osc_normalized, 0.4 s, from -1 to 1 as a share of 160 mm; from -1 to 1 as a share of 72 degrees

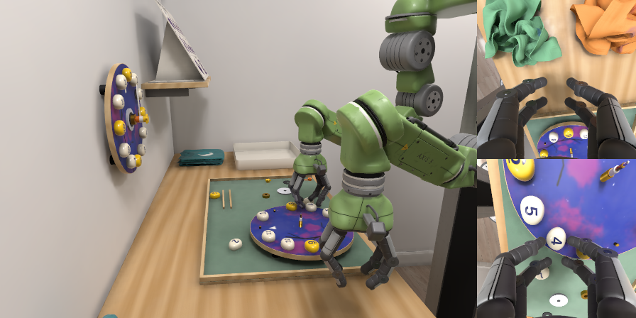R 390 -87 61, 0 0 -100, 99 14 0, 33, tips 18 -24 147, 18 25 147, -18 16 144, -18 -16 144. L 431 339 123, 0 0 -100, 98 -18 0, 29, tips 19 23 147, 18 -23 146, -18 -23 146, -18 22 146. Base. Camera 643 784 463, -5 -96 -29, -100 6 -2

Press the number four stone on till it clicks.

[-0.002, 0.004, 0.011, 0.000, 0.000, 0.000, 0.42, 0.000, -0.013, -0.001, 0.000, 0.003, 0.000, 0.000, 0.062, 0.018, 0.000, -0.053, 0.014, 0.000, 0.000, 0.000, 0.000, 0.000, 0.000, 0.54, 0.000, 0.000, 0.000, 0.000, 0.000, 0.000, 0.000, 0.000, 0.000, 0.000, 0.000, 0.000, 0.000, 0.000, 0.000]
